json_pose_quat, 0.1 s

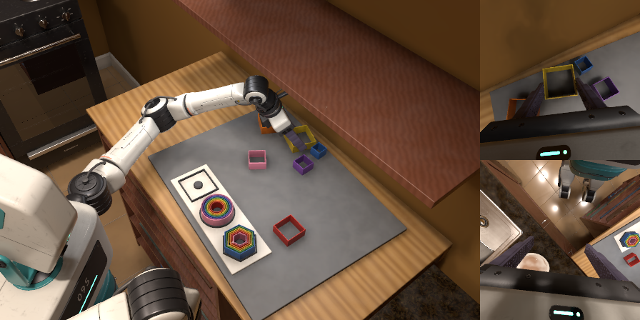R 418 -139 1173, 0 0 -100, 0 100 0, 128. L 520 636 938, 46 26 -85, 49 -87 0, 76. Base. Camera 553 -322 1911, -14 64 -75, 98 21 0
{"right": {"position": [0.418, -0.139, 1.173], "rotation": [0.000, 0.000, 1.000, 0.000], "gripper": 0.128}, "left": {"position": [0.520, 0.636, 0.938], "rotation": [0.070, -0.931, -0.243, -0.263], "gripper": 0.076}, "base": [0.000, 0.000, 0.000]}

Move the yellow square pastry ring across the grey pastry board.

{"left": {"position": [0.520, 0.634, 0.956], "gripper": 0.074}}
